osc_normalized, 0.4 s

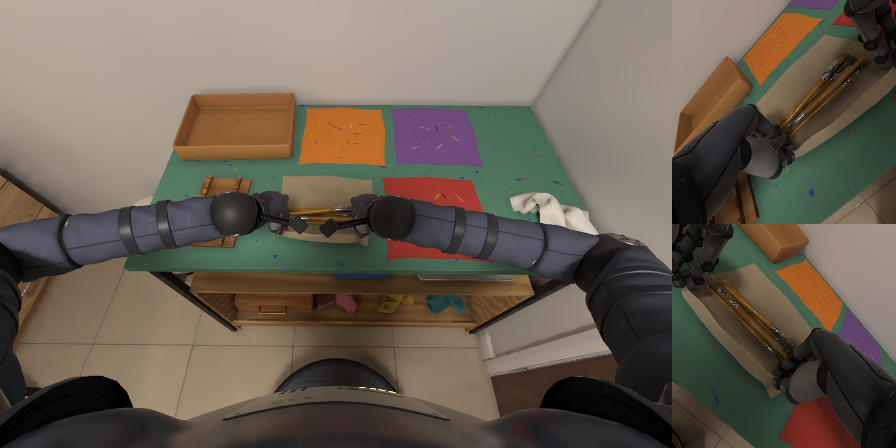R 467 -56 820, -2 -1 -100, 98 20 -2, 0, tips 16 36 124, 21 47 124, 5 47 125, -13 47 121, -28 49 110. L 474 129 820, -2 0 -100, -98 21 2, 0, tips 15 -38 123, 22 -49 125, 6 -47 125, -13 -47 122, -27 -49 109. Base. Head 0 58. Camera 119 0 1404, 53 0 -85, 0 -100 0

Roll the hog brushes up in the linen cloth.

[0.009, 0.002, 0.043, 0.002, 0.026, 0.001, 0.99, 0.000, 0.000, 0.000, 0.000, 0.000, 0.000, 0.000, 0.000, 0.000, 0.000, 0.000, 0.000, 0.000, 0.000, 0.000, 0.008, 0.002, 0.041, 0.015, 0.025, 0.000, 1.00, 0.000, 0.000, 0.000, 0.000, 0.000, 0.000, 0.000, 0.000, 0.000, 0.000, 0.000, 0.000, 0.000, 0.000, 0.000, 0.000, 0.000, 0.000, 0.000, 0.000]
